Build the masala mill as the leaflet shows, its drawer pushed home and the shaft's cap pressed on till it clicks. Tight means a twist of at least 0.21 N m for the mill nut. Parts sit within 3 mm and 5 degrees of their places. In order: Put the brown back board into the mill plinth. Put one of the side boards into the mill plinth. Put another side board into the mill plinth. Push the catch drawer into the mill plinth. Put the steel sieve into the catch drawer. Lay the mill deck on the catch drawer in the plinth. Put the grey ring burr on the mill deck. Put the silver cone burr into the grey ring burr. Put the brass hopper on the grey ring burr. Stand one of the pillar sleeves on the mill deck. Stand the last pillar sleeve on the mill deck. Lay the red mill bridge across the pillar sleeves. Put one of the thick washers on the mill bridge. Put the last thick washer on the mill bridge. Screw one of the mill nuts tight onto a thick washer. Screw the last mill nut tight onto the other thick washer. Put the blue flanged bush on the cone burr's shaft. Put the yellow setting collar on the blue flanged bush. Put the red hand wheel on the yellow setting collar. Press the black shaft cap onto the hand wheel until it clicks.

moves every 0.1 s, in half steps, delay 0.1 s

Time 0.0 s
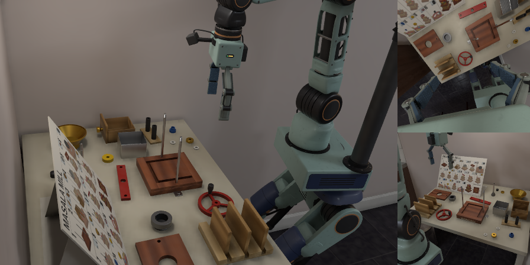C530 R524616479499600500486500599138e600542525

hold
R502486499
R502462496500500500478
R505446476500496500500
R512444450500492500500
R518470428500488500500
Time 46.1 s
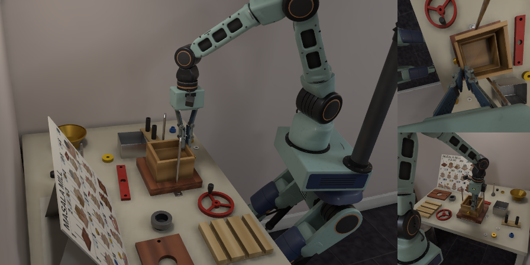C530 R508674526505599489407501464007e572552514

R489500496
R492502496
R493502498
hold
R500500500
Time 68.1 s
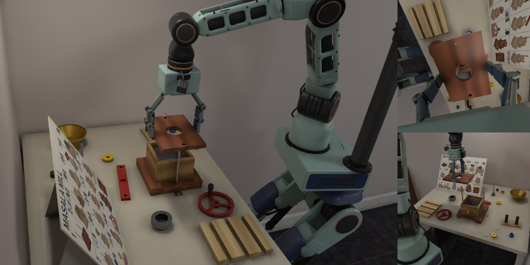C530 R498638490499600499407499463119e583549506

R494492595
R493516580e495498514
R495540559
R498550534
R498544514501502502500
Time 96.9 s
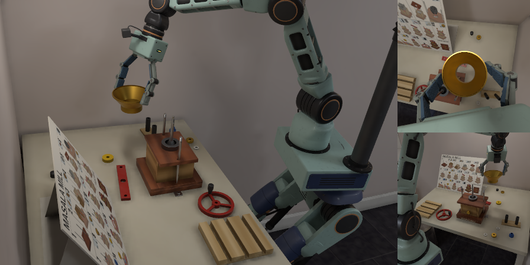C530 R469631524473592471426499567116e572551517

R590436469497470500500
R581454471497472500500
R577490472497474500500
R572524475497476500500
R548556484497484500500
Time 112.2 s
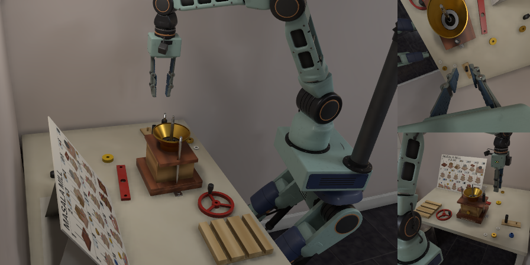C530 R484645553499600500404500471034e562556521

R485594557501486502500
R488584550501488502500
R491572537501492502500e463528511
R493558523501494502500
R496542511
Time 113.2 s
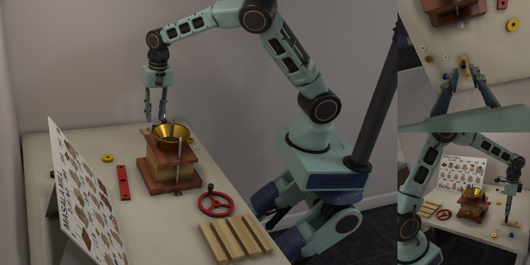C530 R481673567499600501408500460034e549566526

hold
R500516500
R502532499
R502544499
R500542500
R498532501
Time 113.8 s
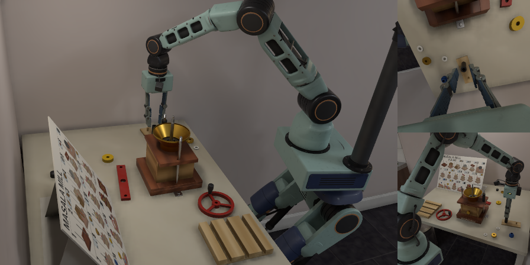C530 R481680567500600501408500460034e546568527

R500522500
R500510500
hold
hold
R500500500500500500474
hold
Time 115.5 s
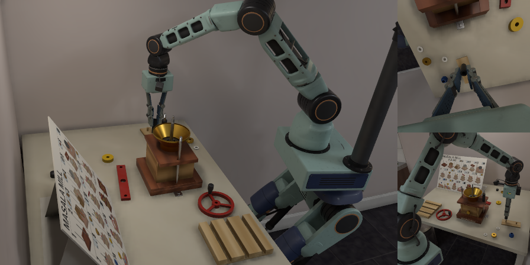C530 R481673565499600501408499460017e552563524

R521396439e563454477
R525394433499502498500e565458480
R525396433e563464484
R521408436
R521424436
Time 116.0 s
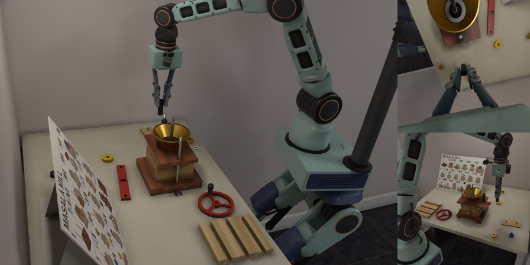C530 R487645548498600501408499461017e570552519

R527438419
R533446402499502498500
R535452398
R533458405
R533464402499502498500
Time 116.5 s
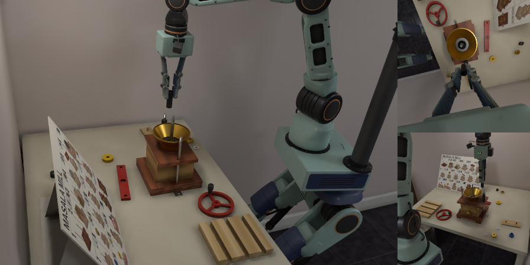C530 R495629523499600500408499462017e584546518

R533472402
R532492407e523496485
R528514418
R521540441500502500500
R513552467
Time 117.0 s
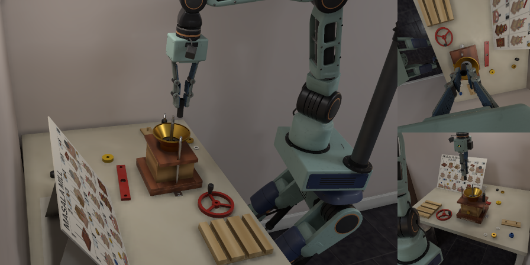C530 R503627499499600500407499463017e589545514

R506546485
R502532496
R498516501
hold
hold
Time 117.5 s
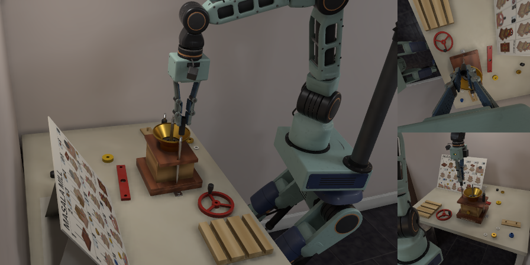C530 R504636496499600500407499464017e588546513

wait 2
R500502500
R500506500
R500510500
R500510500
R500508500
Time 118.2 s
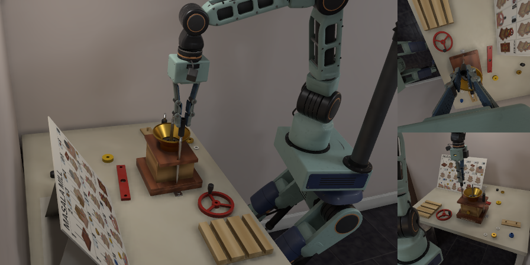C530 R504638496499600500407499464017e588546513

R500508500
R500508500
R500508500
R500506500
R500504500
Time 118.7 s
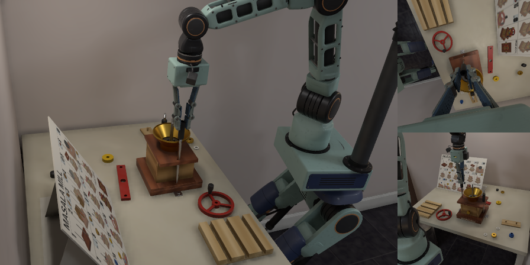C530 R504640496499600500407499463017e587546512

hold
hold
R500518500
R500536500
R500546500
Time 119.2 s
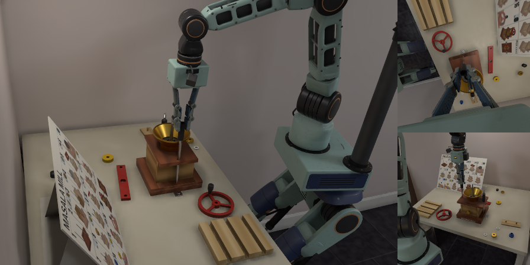C530 R504643496499600500407499463017e586547511

R500548500
R500548500
R500546500
R500536500
R500526500
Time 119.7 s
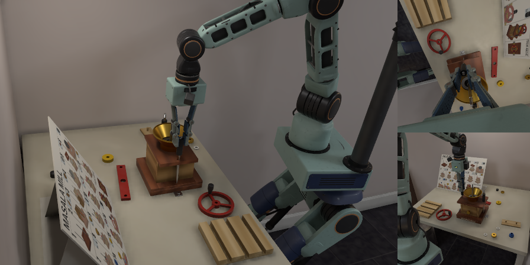C530 R504655496499600500407499463017e583549509

R500512500
hold
R500500500
hold
R500500500500500500512
hold
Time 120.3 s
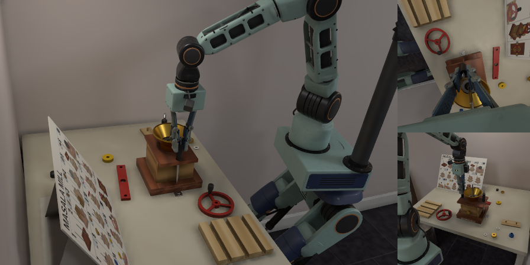C530 R503658496499600500407499463017e582549508

hold
hold
hold
hold
R500476500
R500450500e516492508
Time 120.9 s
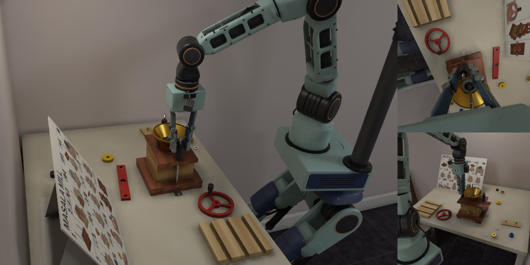C530 R504658496499600500407499463029e583549509

R498426501e521490511
R493416500499500498515
R470420500499502498500
R446436501502504499500
R427476503502506499500
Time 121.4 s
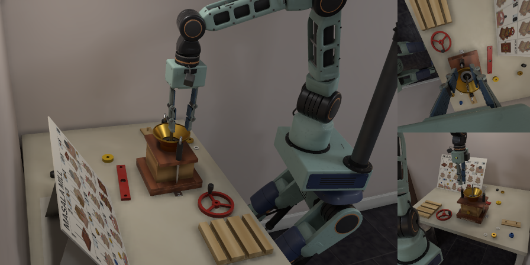C530 R499637496499600500407499464044e583548510

R415512504500508500500
R408548505500510500500
R405572504500510500500
R406584506498508501500e411568472
R412584507500508503500
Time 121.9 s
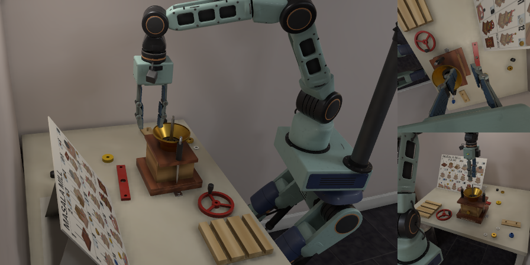C530 R476646498500600500404500472044e560563502

R431582505500508503500
R451584502
R474588502
R491588502
R500582500
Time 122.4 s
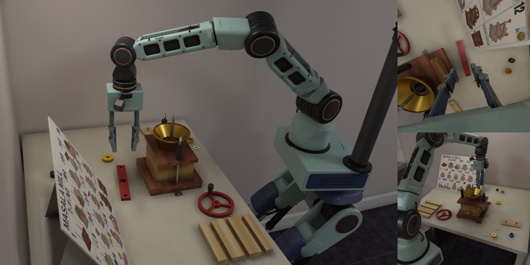C530 R462668499500600500403500476044e547576500

R500570500e489522486
R500552500
R502534499
R501516502
hold
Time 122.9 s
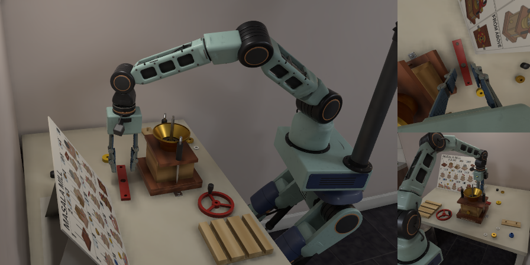C530 R462683499499600500403499476044e544580498

hold
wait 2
R500516500
R500534500
R500544500
R500542500
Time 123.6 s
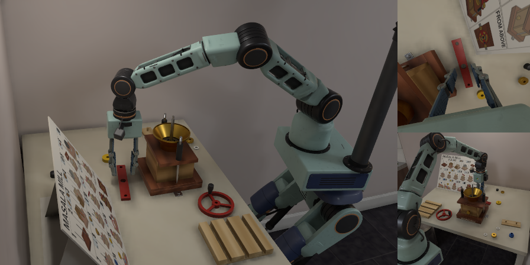C530 R462688499499600500403499476044e543583498

R500534500
R500524500
R500510500
hold
hold
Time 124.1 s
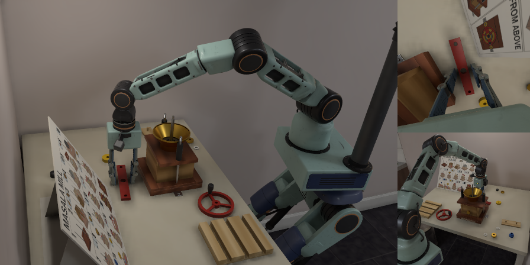C530 R462694499499600500403499476044e541585498

R500500500500502500472
hold
R500500500500500500500
hold
hold
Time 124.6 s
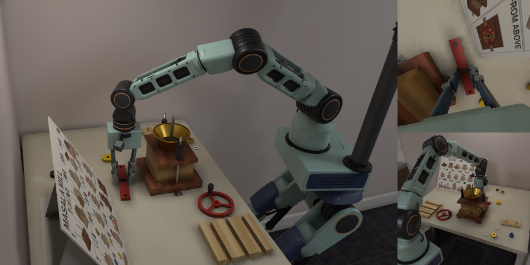C530 R462694499499600500403499476028e541585497

hold
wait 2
R500476500
R500450500
R500424500e521470501
R500410500e522468503
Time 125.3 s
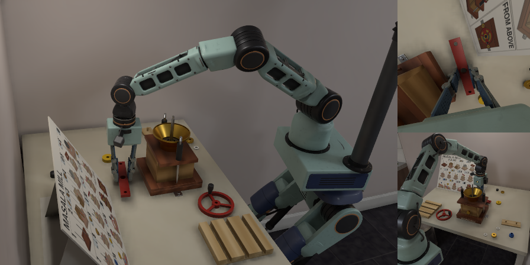C530 R462687499499600500403499476028e544581498

R503400500e524464509
R506398505e527464512
R515398506500498500500
R522396509500496500500
R537392515502496499500
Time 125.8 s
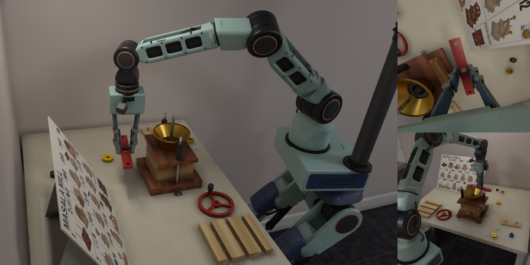C530 R464660500498600500403498475028e553569501

R551392521500494497500
R558392524499492498500
R559392525499494498500e561450524
R561408524500494497500
R564432524502492499500
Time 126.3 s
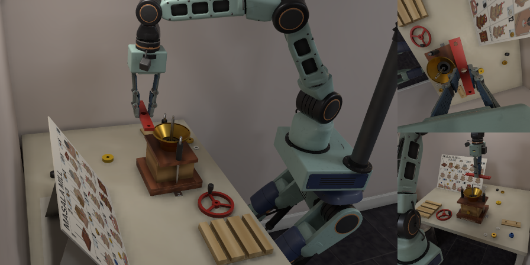C530 R479631506498600499405498470028e569555508

R571472531502492499500
R575508533500492497500
R558538524500494497500
R533550513502496499500
R515546506
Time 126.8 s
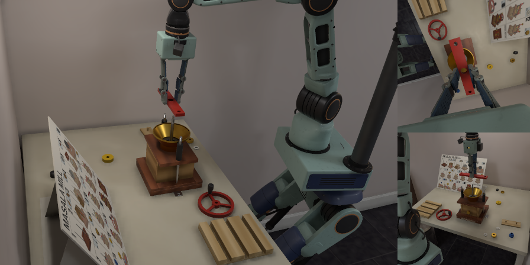C530 R496631513498600500407498464028e584547516

R505532504
R500516500
hold
hold
hold
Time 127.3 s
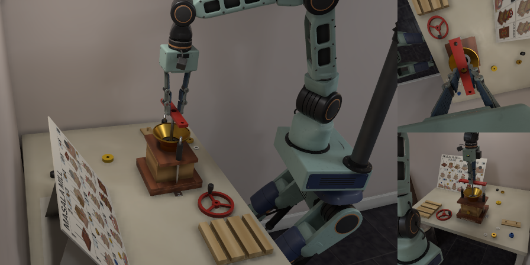C530 R497637513499600500407499464028e583547515

hold
R500502500
R500506500
R500510500
R500510500
R500510500
R500510500
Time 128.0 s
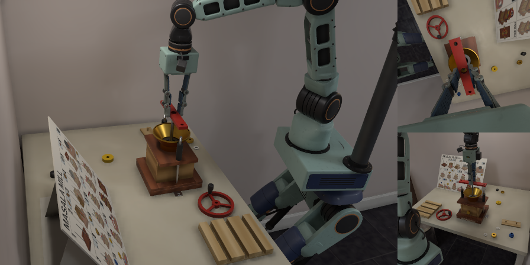C530 R497639513499600500407499464028e583547515

R500510500
R500510500
R500512500
R500512500
R502510499
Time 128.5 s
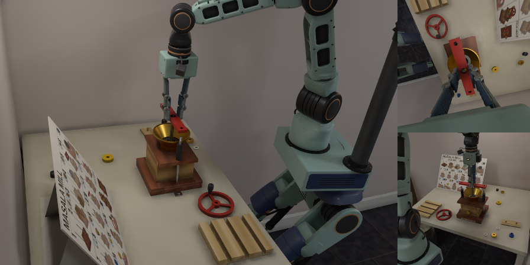C530 R497642513499600500407499464028e582548514

R502508499
R500510500
R500510500
R500510500
R500510500
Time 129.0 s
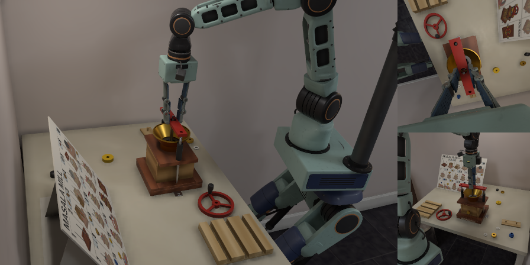C530 R497645513499600500407499464028e581548514

R500510500
R500510500
R500510500
R500510500
R500510500
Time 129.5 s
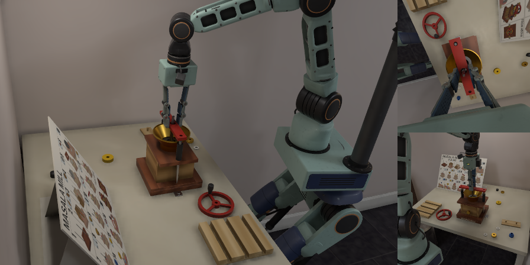C530 R497648513499600500407499464028e580548514

R500510500e496502491
R500510500e496502491
R500510500e496502495
R500500500
hold
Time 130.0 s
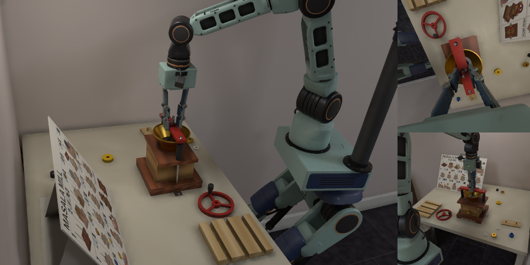C530 R497650513499600500407499464028e580549512

hold
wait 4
R501498502
hold
R501502502
R500506500
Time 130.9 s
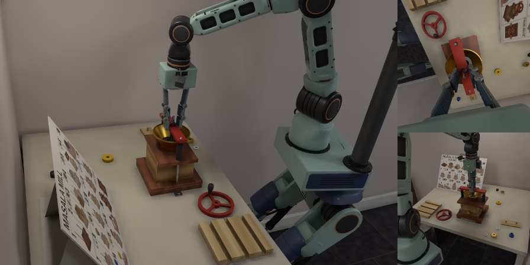C530 R497649513499600500407499464028e580549513

R500508500
R500508500
R500508500
R500506500
R500504500
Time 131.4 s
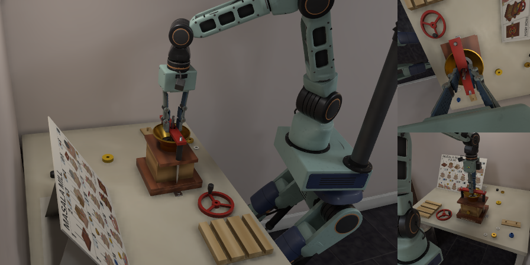C530 R497652513499600500407499464028e579549512

hold
hold
R500502500500500500511
hold
hold
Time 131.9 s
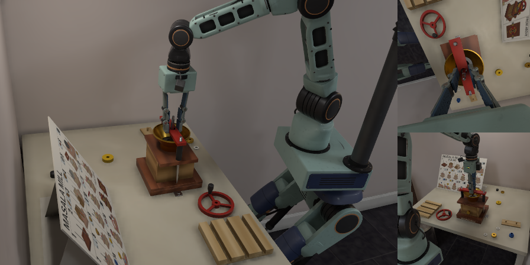C530 R497652513499600500407499464038e579549512

hold
hold
hold
R500478500
R500452500
R500428500
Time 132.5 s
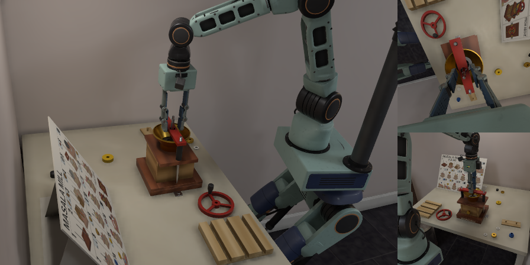C530 R497647513498600500407499464039e581548513

R500418503
R499416516499508498500
R500426536499520498497
R501452560500532500500
R501484574500542500500
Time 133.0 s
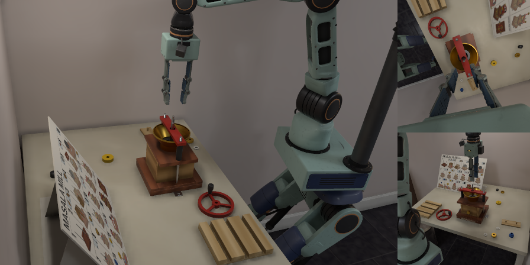C530 R497628520498600500403498477036e585546518

R501524577499544498500
R499558574500542497500e479506496
R499580574502540499500e472510489
R501588574501542502500
R503590573501540502500
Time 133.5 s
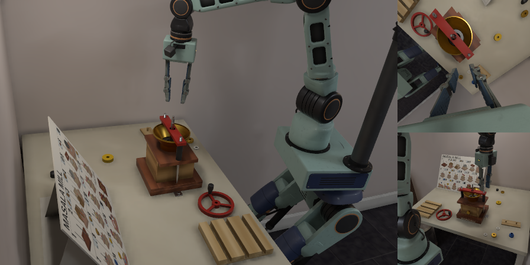C530 R498643541499600500401499517036e579548519

R502590569500538500500
R500596566500536500500
R500596566501536502500
R502592562503534500500e440534498
R502580552501530502500e444536500
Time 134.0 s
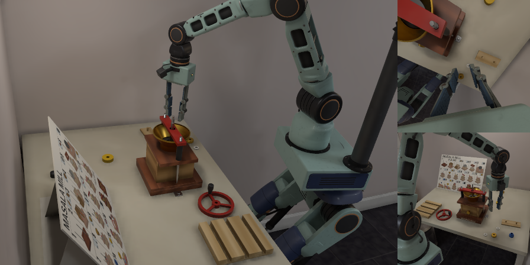C530 R498669559500600500413500549036e563555519

R501568537501522502500
R499556526501514502500
R500542513
R500530503
R502514499
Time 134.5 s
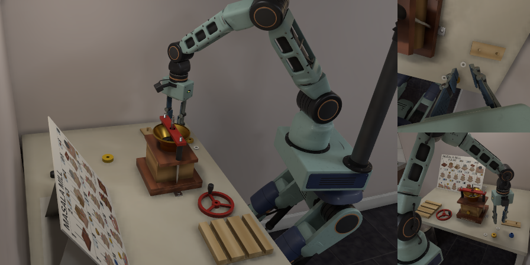C530 R499683565499600500419499559036e555562521

hold
hold
hold
hold
R500516500
R500534500
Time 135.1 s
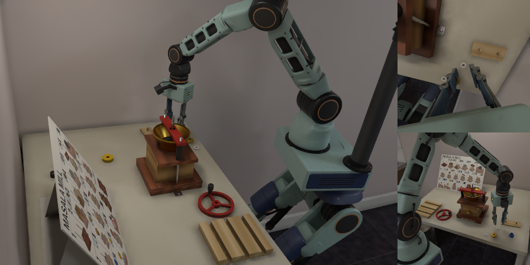C530 R499684565499600501419499559036e554562521

R500544500
R500542500
R500534497
R500522500
R500510500
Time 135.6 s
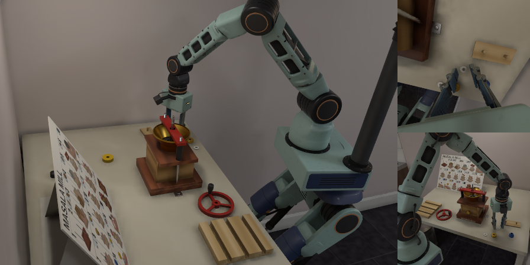C530 R499694565499600500419499559036e549566522

hold
hold
R500500500500500500474
hold
hold
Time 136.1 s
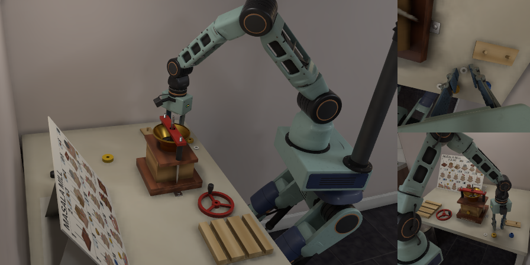C530 R499695565499600501419499559023e549566522

hold
hold
hold
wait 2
R500476500
R499450496e525480486
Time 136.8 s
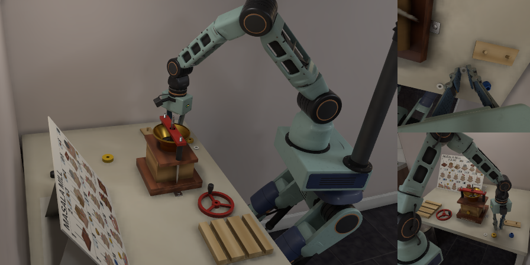C530 R499694565499600501419499559020e550565522

R495422484
R493402470
R492386466500502497500
R492382463
R491376462e557466489
